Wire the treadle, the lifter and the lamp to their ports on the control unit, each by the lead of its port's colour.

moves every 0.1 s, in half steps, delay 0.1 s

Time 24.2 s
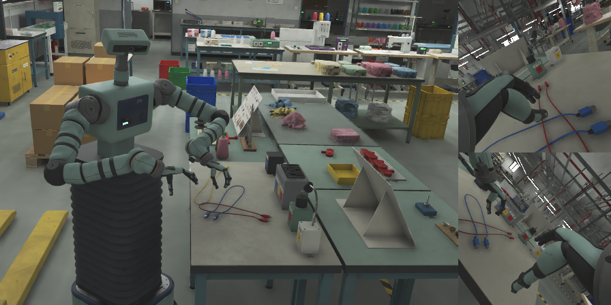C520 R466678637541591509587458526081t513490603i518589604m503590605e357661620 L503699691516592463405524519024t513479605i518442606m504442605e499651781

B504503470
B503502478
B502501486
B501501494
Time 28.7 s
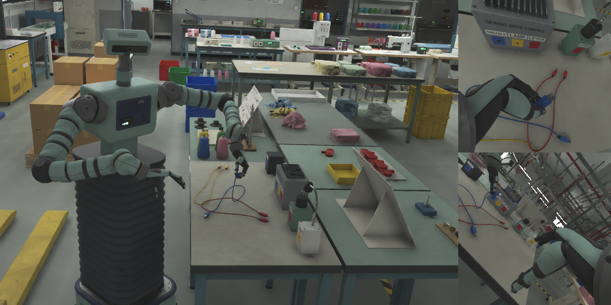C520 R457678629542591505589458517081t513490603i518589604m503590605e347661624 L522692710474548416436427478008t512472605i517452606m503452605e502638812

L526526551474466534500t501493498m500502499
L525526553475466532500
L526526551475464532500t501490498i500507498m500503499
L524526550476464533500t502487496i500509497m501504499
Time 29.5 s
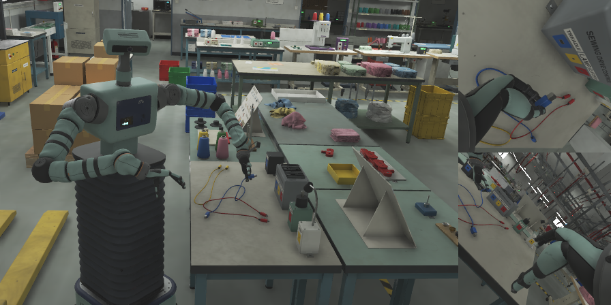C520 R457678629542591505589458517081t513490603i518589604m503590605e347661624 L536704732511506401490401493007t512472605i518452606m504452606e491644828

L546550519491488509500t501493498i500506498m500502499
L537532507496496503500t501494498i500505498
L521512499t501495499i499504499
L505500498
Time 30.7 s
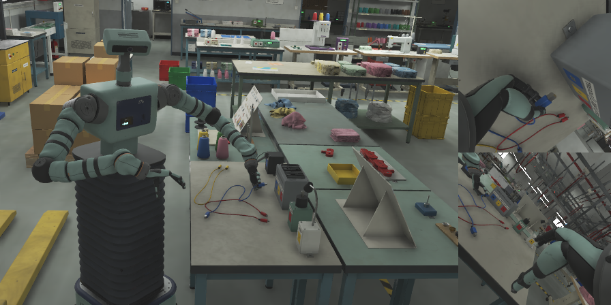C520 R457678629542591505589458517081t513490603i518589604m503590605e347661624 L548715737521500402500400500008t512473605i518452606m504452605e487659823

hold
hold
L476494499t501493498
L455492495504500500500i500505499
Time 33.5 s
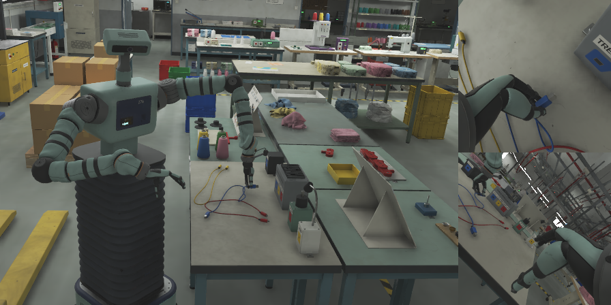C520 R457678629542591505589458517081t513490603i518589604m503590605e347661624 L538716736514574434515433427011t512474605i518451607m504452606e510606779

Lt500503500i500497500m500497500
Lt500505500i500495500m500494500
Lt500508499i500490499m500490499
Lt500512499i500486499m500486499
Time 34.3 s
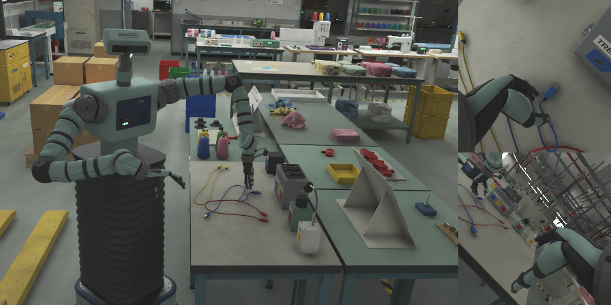C520 R457678629542591505589458517081t513490603i518589604m503590605e347661624 L538716736514574434515433427040t513487605i518434605m503435605e510606779

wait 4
L497498501
hold
hold
L498498504
L498494504
L497480501
L497462501
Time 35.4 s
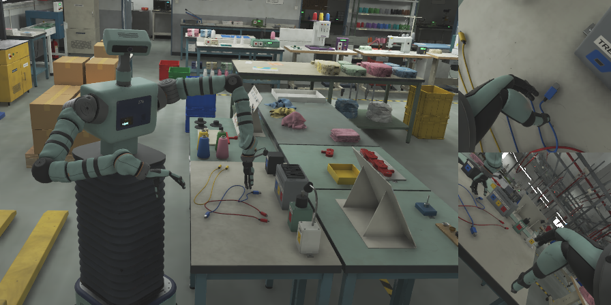C520 R457678629542591505589458517081t513490603i518589604m503590605e347661624 L538715736514574434515433427040t513487605i518434605m503435605e510606780

L497446501
L499436502e488456510
L500442500
L500458500
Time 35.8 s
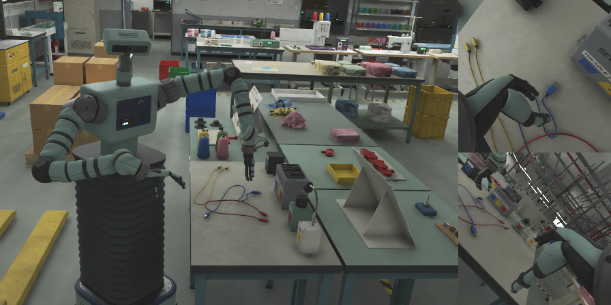C520 R457678629542591505589458517081t513490603i518589604m503590605e347661624 L538704736514574434515433428040t513487605i518434605m503435605e508598782

L500478500501500503500
L499492502
L499498502500500500500
hold
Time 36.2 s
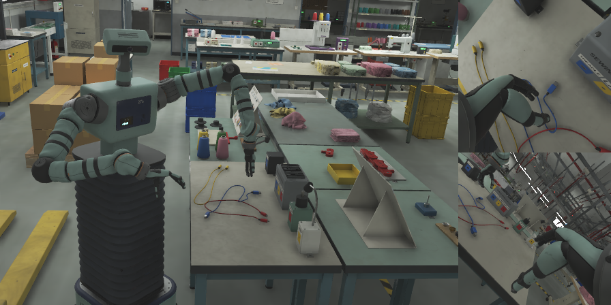C520 R457678629542591505589458517081t513490603i518589604m503590605e347661624 L538700736513574434516433427040t513487605i518434605m503435605e507594784

R496498500500502500500t500502501i500498501m500497500 L497496501
R487500495501510498500t500508501i500492501m500492500
R474502489505520496500t500511501i500489501m500488500
R460506482507532495500t500512500i500488500m500488500
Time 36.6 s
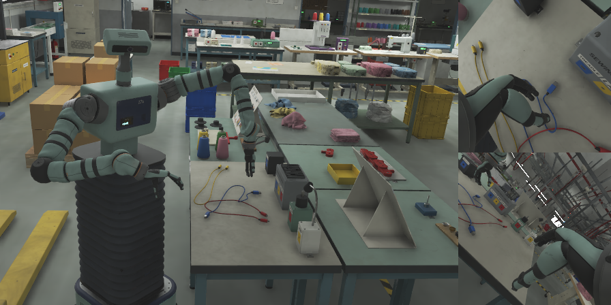C520 R456678628543590503590457512078t513494604i518584606m503585605e345662625 L538700736513574434515433427040t513487605i518434605m503435605e507594784

R450512475507542495500t500512500i500489500m500488500
R445514472508550493500t500512500i500489500m500488500
R441512470509554491500t500513500i500488500m500488500e461566572
R440512467509554491500t500513500i500489500m500488500e470570581
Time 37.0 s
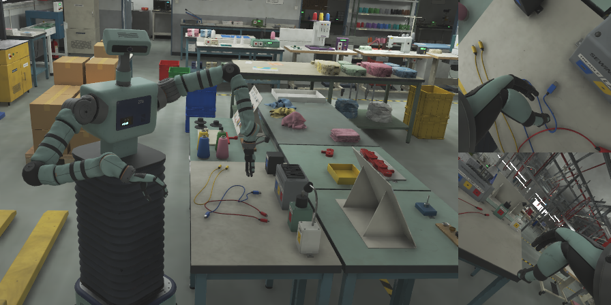C520 R445681622547588494586453479049t513508605i518570606m503570605e334669633 L538700736513574434515433427040t513487605i518434605m503435605e507594784

R439514466508554493500t500504500i500495500m500495500e482566583
R439516466510556494500t501513498i500491499m500495499
R440516467511556492500t500499500i500498500m500498500
R440514467508554493500t500503500i500496500m500496500
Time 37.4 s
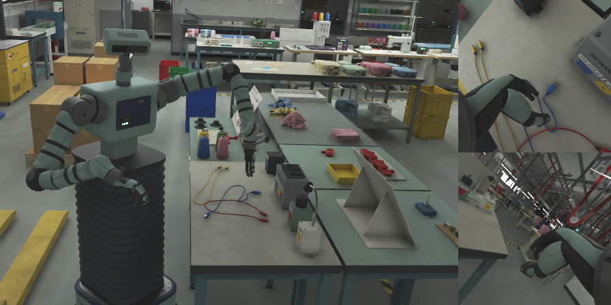C520 R432684613547586481566452443029t513520604i518560605m503561605e329683651 L538700736513574434515433427040t513487605i518434605m503435605e507594784

R440514467508554493500t501511497i500491498m500495499
R442516468510554494500t503533487i499477492m500488496
R442516468510556494500t500502500i500498500m500499500
R443514466508556493500t499490503i500508502
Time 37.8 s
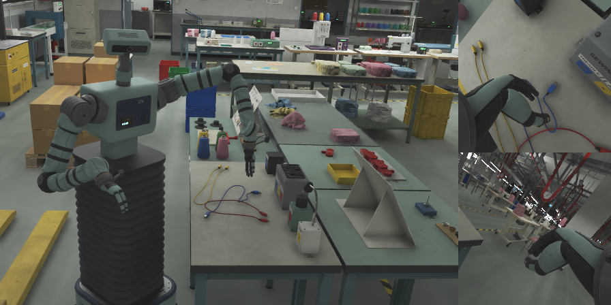C520 R418688605542586470534454418000t514537599i517546602m503553603e332693668 L538700736513574434515433427040t513487605i518434605m503435605e507594784

R443514466508554493500
R442514468511554492500m500503501e543514531
R442514468511554492500e524504501
R443514466510554494500t500499500e523502489
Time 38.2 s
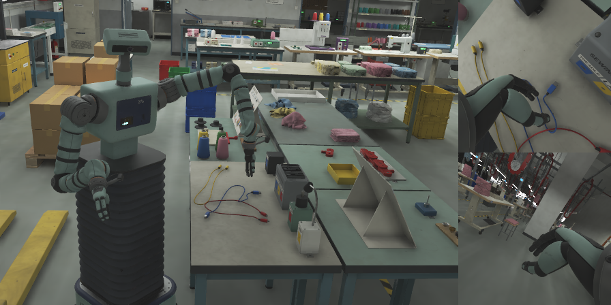C520 R405692597533586461495460408024t513521604i517558605m503558605e341698679 L538700736513574434516433427040t513487605i518434605m503435605e507594784

R444514465510554494500e525502481
R444514465510556494500e524498474
R444514465510556494500e530498473
R446512466511554492500e537498472
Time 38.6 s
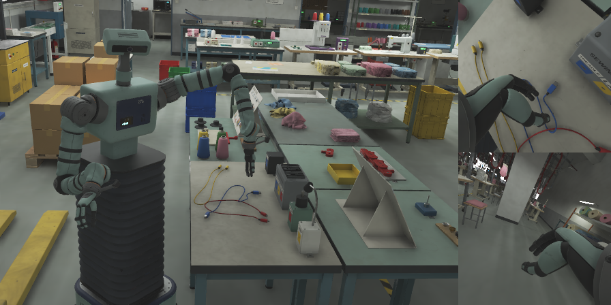C520 R392695589520588456456468416025t513521604i517558605m503558605e345698676 L538700736513574434515433427040t513487605i518434605m503435605e507594784

R445514467511552492500e537496467
R447512466510550494500e542496470
R451510468510548494500e543494468
R463508476507536495500e527492469
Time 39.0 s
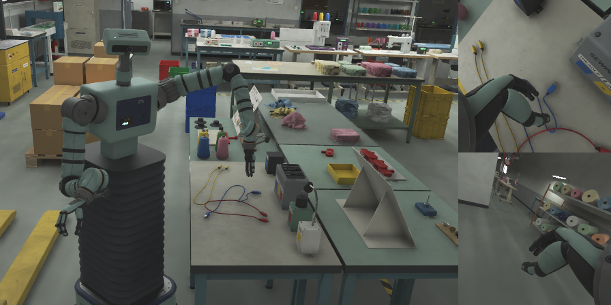C520 R380698581508590457425477438025t513521604i517558605m503558605e353697670 L538700736513574434515433427040t513487605i518434605m503435605e507594784

R476504485505524498500e518494478
R488502494503514499500
hold
hold
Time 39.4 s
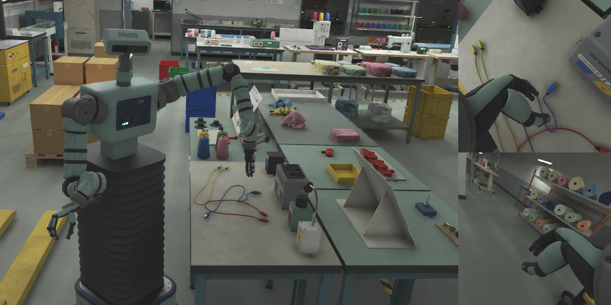C520 R375700578503591459415481451025t513521604i517558605m503558605e357696666 L538700736513574434515433427040t513487605i518434605m503435605e507594784

hold
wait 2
R496494500
hold
hold
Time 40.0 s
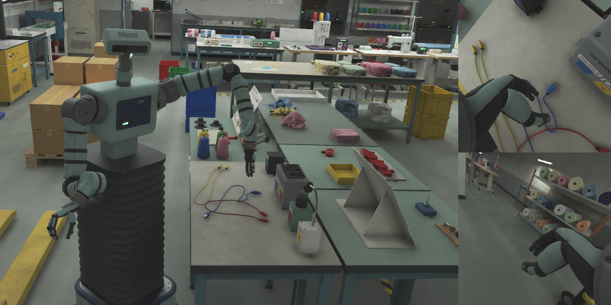C520 R375699578503591459415481450025t513521604i517558605m503558605e357696666 L538700736513574434515433427040t513487605i518434605m503435605e507594784

hold
L496498498500502500500
L489502490497510501500
L476506477497524501500
L460510459495542502500
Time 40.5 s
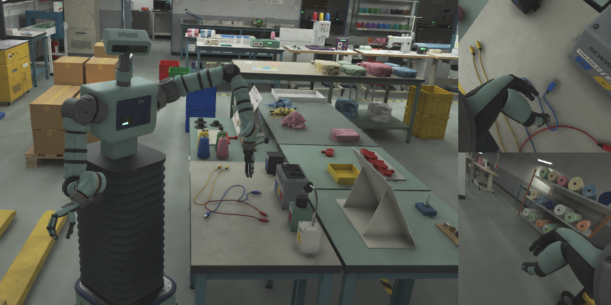C520 R375699578503591459415481450025t513521604i517558605m503558605e357696666 L536701734509574433512432427040t513487605i518434605m503435605e507595784

L442516441489560503500
L426518429485574503500e513548496
L413514420479586501500e515554497
L401508416472596497500e512562495
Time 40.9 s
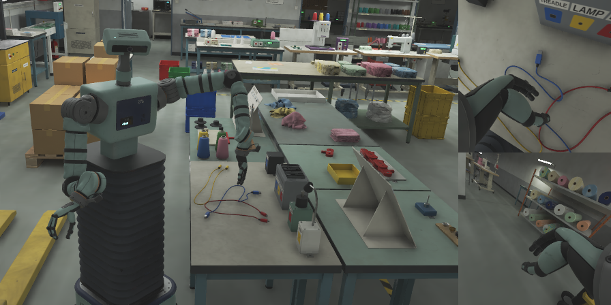C520 R375699578503591459415481450025t513521604i517558605m503558605e357696666 L522705720474568431478426436040t513487605i518434605m503435605e509602782

L392500416464604495500e511570501
L391488420456610489500e507576504
L396478427446610482500e503582511
L410466434438608475500e499584515
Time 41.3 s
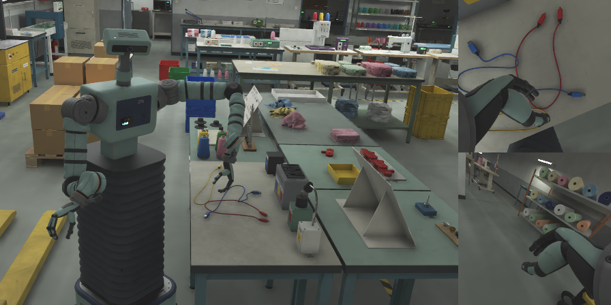C520 R375699578503591459415481450025t513521604i517558605m503558605e357696666 L497704702430555455441419493040t513487605i518434605m503435605e512616781

L428458443434602466500e494588520
L450448452431592456500e489588526
L475446465430580448500e485582535
L502446474432568443500e478580538
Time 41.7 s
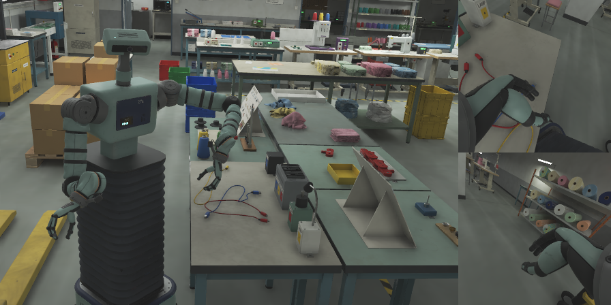C520 R375700578503591459415481450025t513521604i517558605m503558605e357696666 L484695690425564484447455571040t513487605i518434605m503435605e510634785

L525448486436554436500e475576541
L544452498442542432500e471568544
L558456509454532432500e469560543
L567460518462522434500e468550540
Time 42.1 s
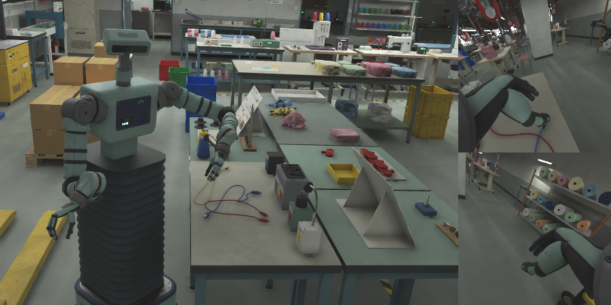C520 R375699578503591459415481450025t513521604i517558605m503558605e357696666 L492685688456586475473514595040t513487605i518434605m503435605e505649793

L564468524470514440500e470544536
L561474526480508447500e475534532
L552480526486504457500e478526525
L538484522491502469500e484518519
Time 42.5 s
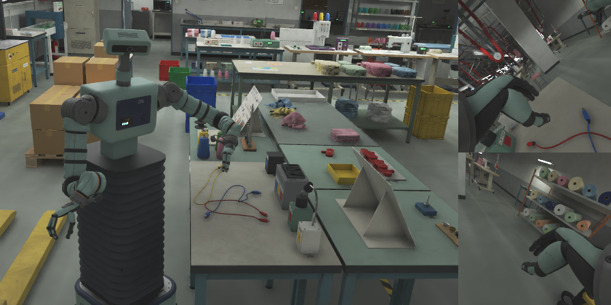C520 R375700578503591459415481450025t513521604i517558605m503558605e357696666 L507679692492592461495539592040t513487605i518434605m503435605e499659801

L522490514496500482500e490510511
L508494506497500492500e496504503
hold
hold
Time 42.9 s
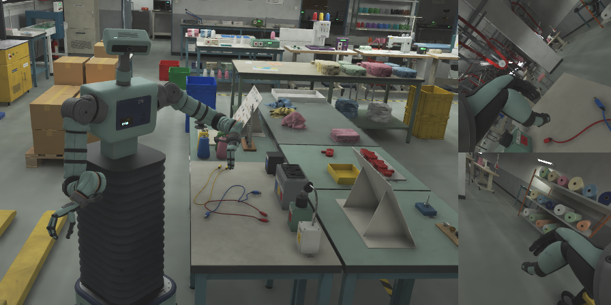C520 R375700578503591459415481450025t513521604i517558605m503558605e357696666 L512677695503590458501542591040t513487605i518434605m503435605e497661804

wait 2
B500502505
B500504513
B499506521
B498508529
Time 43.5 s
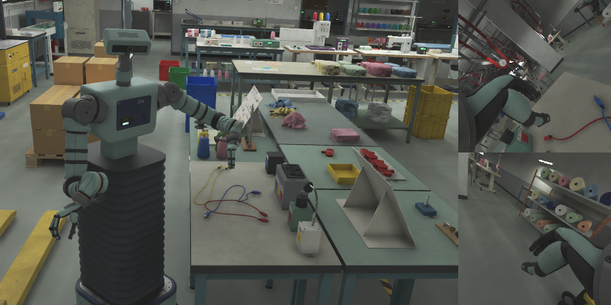C520 R378700578504591459416481449025t513521604i517558605m503558605e359696666 L513677697504591458499542591040t513487605i518434605m503435605e496661807

B498510536
B498512543
B498514550
B498516556
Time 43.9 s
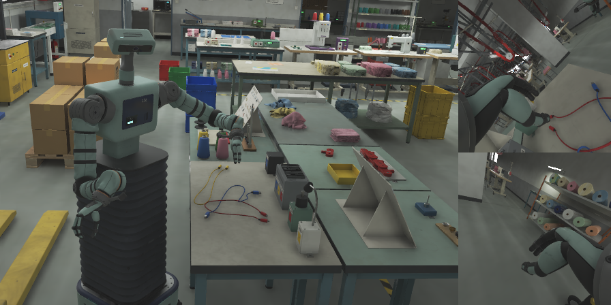C520 R398700583508591460422481440025t513521604i517558605m503558605e370696667 L519677715508591458489542590040t513487605i518434605m503435605e490661822

B497517561
B496518565
B496520570
B496521574
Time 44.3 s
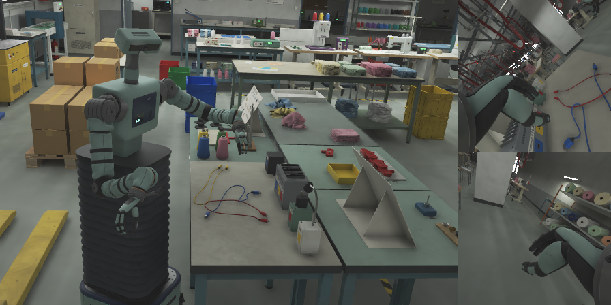C520 R432700594515591462435481427025t513521604i517558605m503558605e388696671 L526678747516591461472542586040t513487605i518434605m503435605e477661846

B496522577
B496522579
B495522580
B495523581
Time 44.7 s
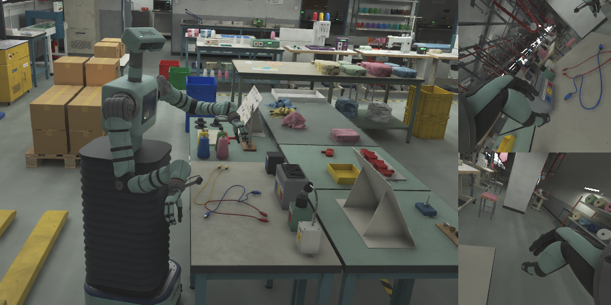C520 R470700617524591467454481413025t513521604i517558605m503558605e409696682 L525677788525591465453542577040t513487605i518434605m503435605e454661873

B495523581
B495522580
B496522579
B496522576
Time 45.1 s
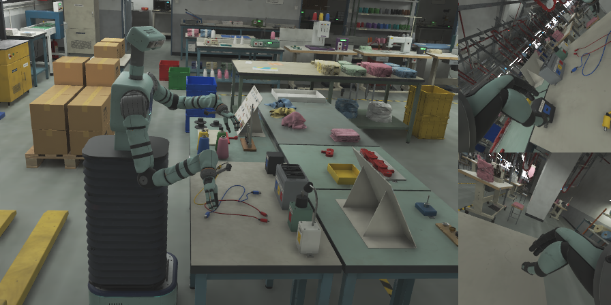C520 R502699651531591474477480405025t513521604i517558605m503558605e427696698 L513677830533590473435542563040t513487605i518434605m503435605e424661895

B496520573
B496519569
B497518565
B497517560
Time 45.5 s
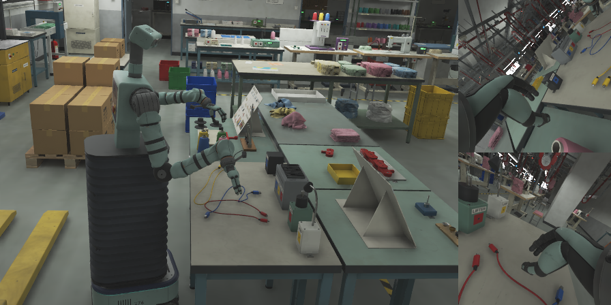C520 R524699688536591482499480402025t513521604i517558605m503558605e440696717 L494678865538590481422542547040t513487605i518434605m503435605e392661907

B497516555
B497514548
B498512542
B499509535
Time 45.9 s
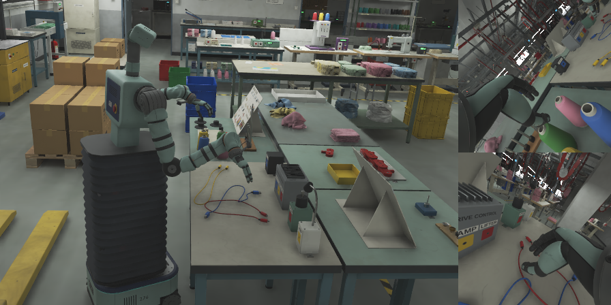C520 R535699719539591488516480403025t513521604i517558605m503558605e447696733 L474678888541590488416543532040t513487605i518434605m503435605e367661912

B499507528
B499506520
B499504512
hold
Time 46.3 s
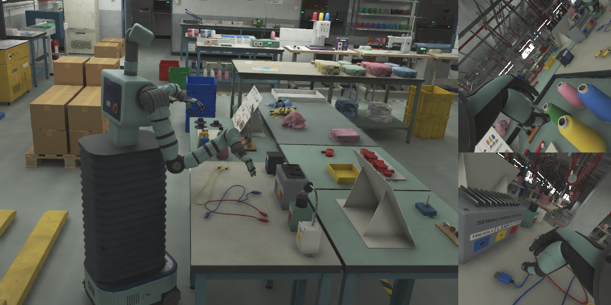C520 R538699735540591492525480405025t513521604i517558605m503558605e450696741 L463677898542590491413542525040t513487605i518434605m503435605e354661912

hold
hold
hold
hold
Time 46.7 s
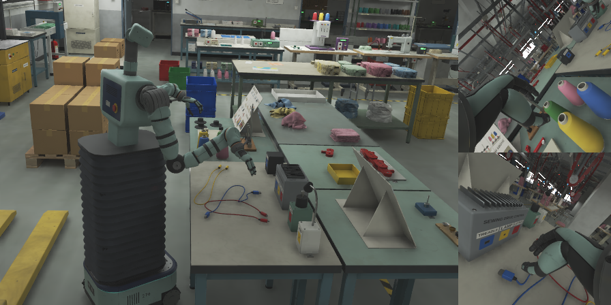C520 R538700736540591492526481405025t513521604i517558605m503558605e450696742 L462677899542591492413542524040t513487605i518434605m503435605e352661912

hold
R501506498501500507500
R506520496503500515500
R511530497505500525500
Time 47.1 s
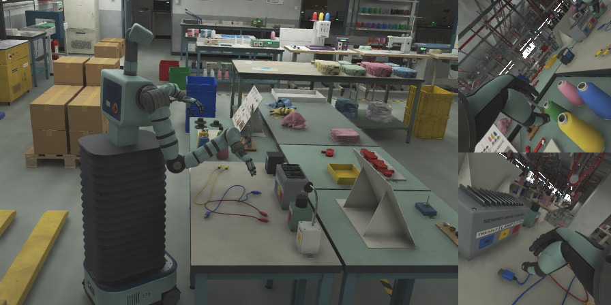C520 R539700736538592492526481405025t513521604i517558605m503558605e450696742 L462677899542590492413542524040t513487605i518434605m503435605e352661912

R512538495506500532500
R513546496507500535500
R513550496509500536500
R512554495507500530500e536482505
